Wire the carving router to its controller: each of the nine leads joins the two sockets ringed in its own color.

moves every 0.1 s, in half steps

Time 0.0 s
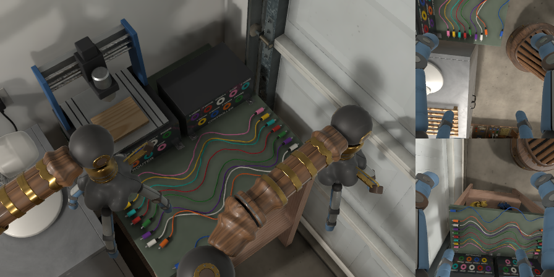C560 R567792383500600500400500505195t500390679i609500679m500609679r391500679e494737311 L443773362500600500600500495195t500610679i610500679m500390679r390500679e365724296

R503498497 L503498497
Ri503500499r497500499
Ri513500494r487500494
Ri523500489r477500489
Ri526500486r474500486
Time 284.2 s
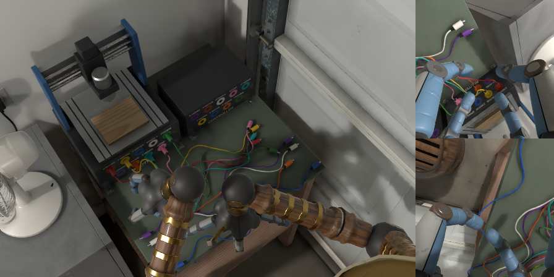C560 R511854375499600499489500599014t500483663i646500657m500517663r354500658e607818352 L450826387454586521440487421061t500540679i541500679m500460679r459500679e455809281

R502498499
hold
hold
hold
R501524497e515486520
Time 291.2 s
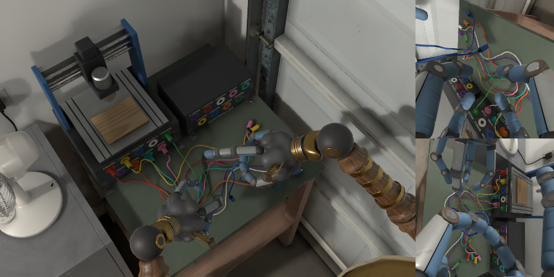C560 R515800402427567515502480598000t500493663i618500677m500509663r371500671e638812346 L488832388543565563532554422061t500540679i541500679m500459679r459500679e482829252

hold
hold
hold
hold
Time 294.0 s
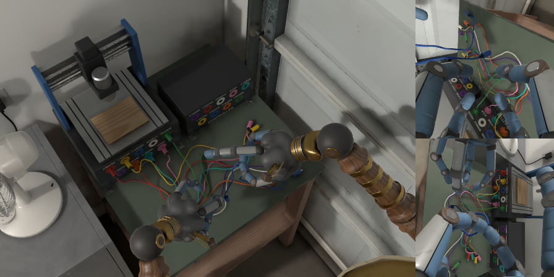C560 R515800402427567515502480598000t500493663i618500677m500509663r371500671e638812346 L488832388543565563532554422061t500540679i541500679m500459679r459500679e482829252

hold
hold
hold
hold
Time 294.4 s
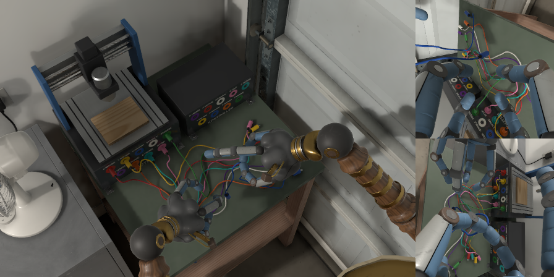C560 R515800402427567515502480598000t500493663i618500677m500509663r371500671e638812346 L488832388543565563532554422061t500540679i541500679m500459679r459500679e482829252

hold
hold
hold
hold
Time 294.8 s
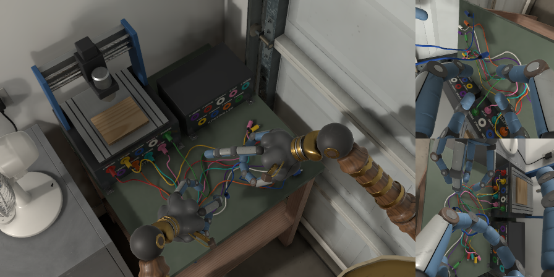C560 R515800402427567515502480598000t500493663i618500677m500509663r371500671e638812346 L488832388543565563532554422061t500540679i541500679m500459679r459500679e482829252

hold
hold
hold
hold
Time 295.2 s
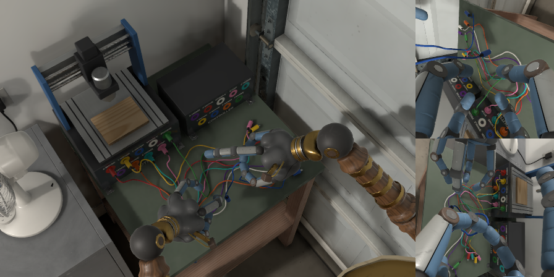C560 R515800402427567515502480598000t500493663i618500677m500509663r371500671e638812346 L488832388543565563532554422061t500540679i541500679m500459679r459500679e482829252

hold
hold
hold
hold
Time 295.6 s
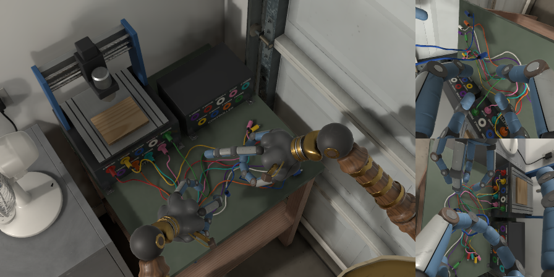C560 R515800402427567515502480598000t500493663i618500677m500509663r371500671e638812346 L488832388543565563532554422061t500540679i541500679m500459679r459500679e482829252

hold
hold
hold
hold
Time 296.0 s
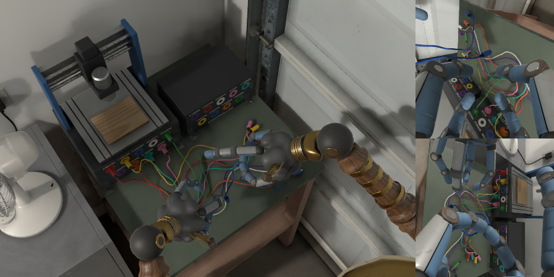C560 R515800402427567515502480598000t500493663i618500677m500509663r371500671e638812346 L488832388543565563532554422061t500540679i541500679m500459679r459500679e482829252

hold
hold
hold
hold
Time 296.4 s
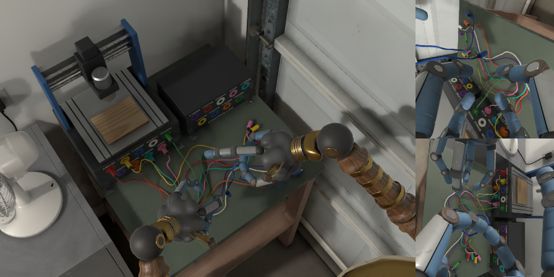C560 R515800402427567515502480598000t500493663i618500677m500509663r371500671e638812346 L488832388543565563532554422061t500540679i541500679m500459679r459500679e482829252

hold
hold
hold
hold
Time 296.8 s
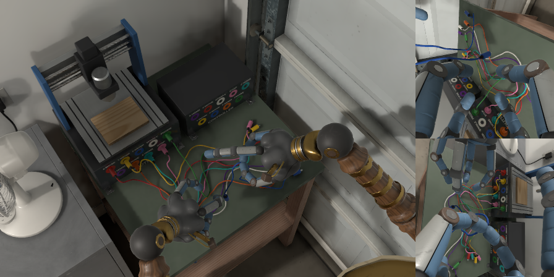C560 R515800402427567515502480598000t500493663i618500677m500509663r371500671e638812346 L488832388543565563532554422061t500540679i541500679m500459679r459500679e482829252

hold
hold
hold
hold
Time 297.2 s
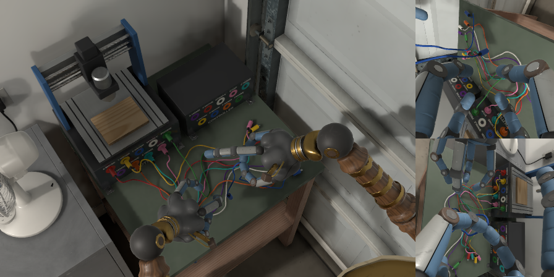C560 R515800402427567515502480598000t500493663i618500677m500509663r371500671e638812346 L488832388543565563532554422061t500540679i541500679m500459679r459500679e482829252

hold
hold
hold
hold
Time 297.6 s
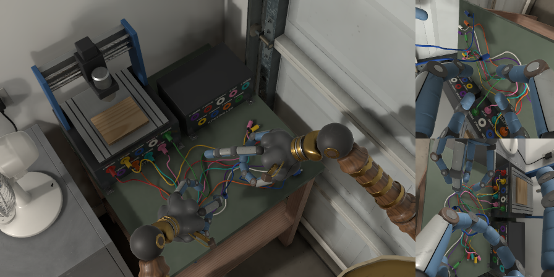C560 R515800402427567515502480598000t500493663i618500677m500509663r371500671e638812346 L488832388543565563532554422061t500540679i541500679m500459679r459500679e482829252

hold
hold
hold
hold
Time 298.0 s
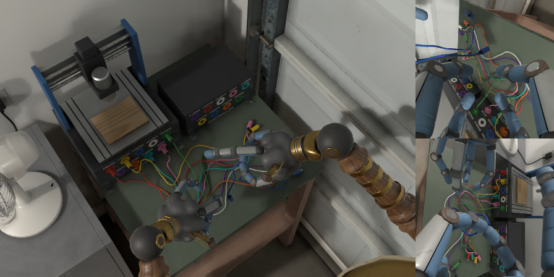C560 R515800402427567515502480598000t500493663i618500677m500509663r371500671e638812346 L488832388543565563532554422061t500540679i541500679m500459679r459500679e482829252

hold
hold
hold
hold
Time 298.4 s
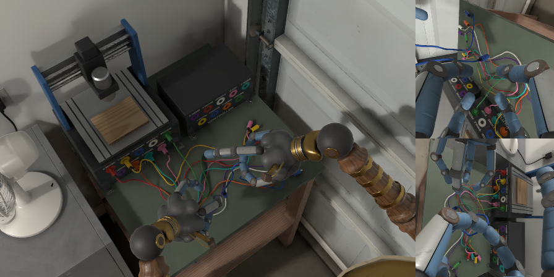C560 R515800402427567515502480598000t500493663i618500677m500509663r371500671e638812346 L488832388543565563532554422061t500540679i541500679m500459679r459500679e482829252

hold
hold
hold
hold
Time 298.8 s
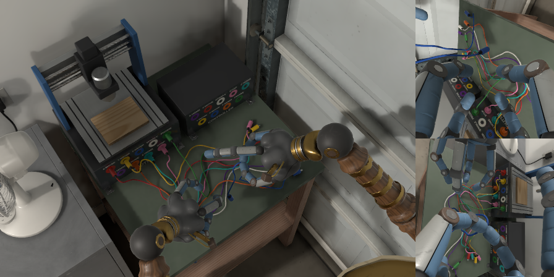C560 R515800402427567515502480598000t500493663i618500677m500509663r371500671e638812346 L488832388543565563532554422061t500540679i541500679m500459679r459500679e482829252

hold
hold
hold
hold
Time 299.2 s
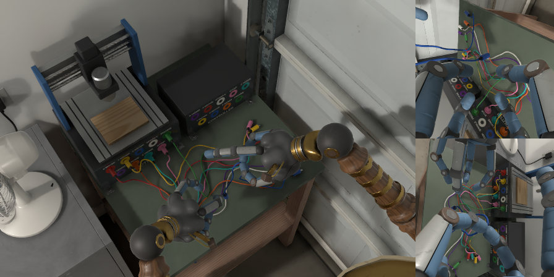C560 R515800402427567515502480598000t500493663i618500677m500509663r371500671e638812346 L488832388543565563532554422061t500540679i541500679m500459679r459500679e482829252

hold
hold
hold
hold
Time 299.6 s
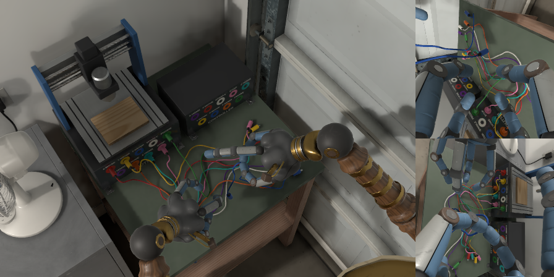C560 R515800402427567515502480598000t500493663i618500677m500509663r371500671e638812346 L488832388543565563532554422061t500540679i541500679m500459679r459500679e482829252

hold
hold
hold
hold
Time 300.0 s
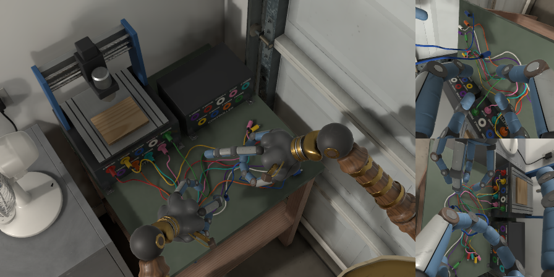C560 R515800402427567515502480598000t500493663i618500677m500509663r371500671e638812346 L488832388543565563532554422061t500540679i541500679m500459679r459500679e482829252

L526508499496508506500
L551520502492516512500
R501498497 L557524505492516512500
L552524508491514510500
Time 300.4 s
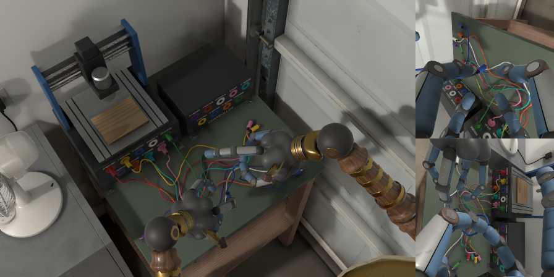C560 R515800402427567515502480598000t500493663i618500677m500509663r371500671e638812346 L498837389544571555520552417061t500540679i541500679m500459679r459500679e482828255

L538524512493512510500
L525522517496508506500t500497500i497500500m500503500r503500500
L518522521497506503500t500491500i491500500m500508500r509500500
L510520524499504503500t500488500i487500500m500512500r512500500
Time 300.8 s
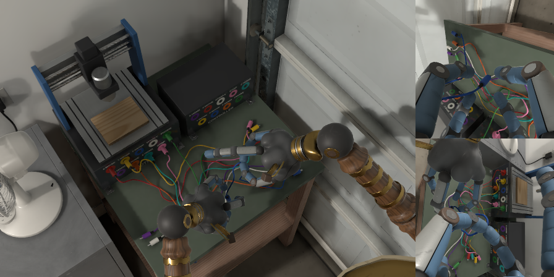C560 R515800402427567515502480598000t500493663i618500677m500509663r371500671e638812346 L504842394544575550513549414051t500534679i535500679m500464679r464500679e481826261

L507520525499502503500t500488500i487500500m500512500r513500500
L505520526t500488500i487500500m500513500r513500500
L502512514t500488500i487500500m500513500r513500500
L501502502t500496498i494500497m500506497r506500497
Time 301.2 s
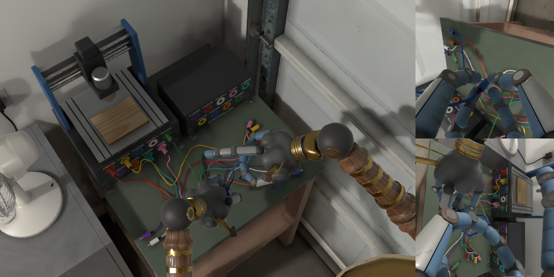C560 R515800403427567515502480598000t500493663i618500677m500509663r371500671e638812346 L505846399544576549512549414020t500519679i520500680m500479680r480500680e480825265

Lt500490495i483500492m500516492r516500492
Lt500495500i495500500m500505500r505500500
Lt500502502i503500502m500496502r497500502
L499498498500502500500t500496496i492500494m500507495r509500494
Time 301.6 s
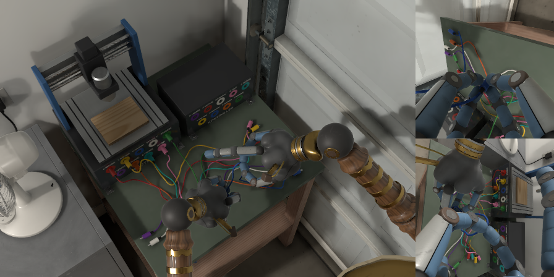C560 R515800402427567515502480598000t500493663i618500677m500509663r371500671e638812346 L505846399544576549512549414016t500518679i517500679m500482678r483500678e480825265

Lt500487490i479500485m500520486r521500485
Lt500482488i474500481m500526482r526500481
Lt500484490i476500484m501522485r524500483
Lm501521486
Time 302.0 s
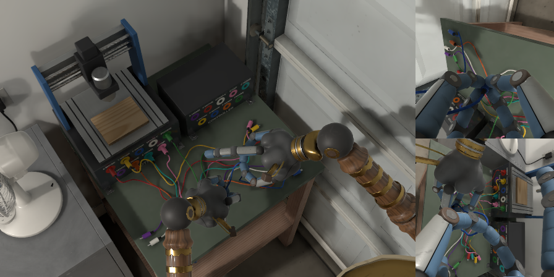C560 R515800402427567515502480598000t500493663i618500677m500509663r371500671e638812346 L505846399544576548511549414009t500515676i513500675m499486675r485501676e479825265

Li477501485
Lm501520487
Rt500508493
R502502499500502500500t500501495i507500496m500494493r495500497
R505504502503508501500t500490498i519500488m500507497r488500491 L497498499500500504500
R514500511507518506500t500484499i519500488m500516500r490500493 L482496508502508523500
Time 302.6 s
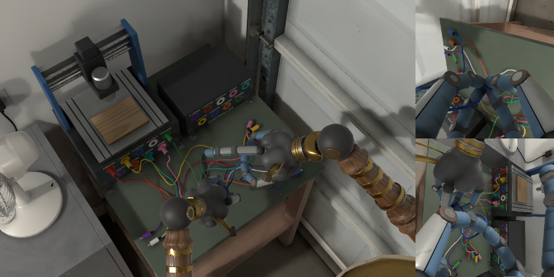C560 R515801403427567517504479598000t500490661i626500672m500509660r367500668e638813344 L505846399543576548510549413009t500515676i513500675m499486675r485501676e479825265

R521496519510526507500t500483502i516500489m500517503e492530447 L466494517504518544500
R517496514507520506500t500491502i513500490r495500495e495518465 L458494523504524553500e469474544
Rm500505501r492500493e498506490 L458496523504524553500
L458496523502522554500
